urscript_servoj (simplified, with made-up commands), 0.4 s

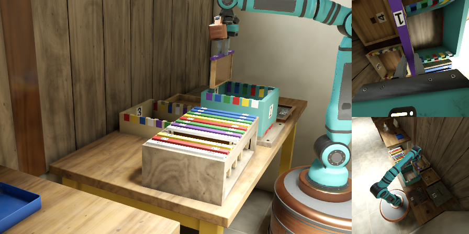R joints -1 -5 91 0 93 -66, 603 11 349, 0 0 -100, -92 38 0, 19. Camera 673 1708 609, 7 -94 -32, -100 -9 3
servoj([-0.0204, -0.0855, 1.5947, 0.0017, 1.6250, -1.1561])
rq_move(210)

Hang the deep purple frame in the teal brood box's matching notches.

servoj([-0.0236, -0.0951, 1.7303, 0.0015, 1.4994, -1.1532])
rq_move(255)
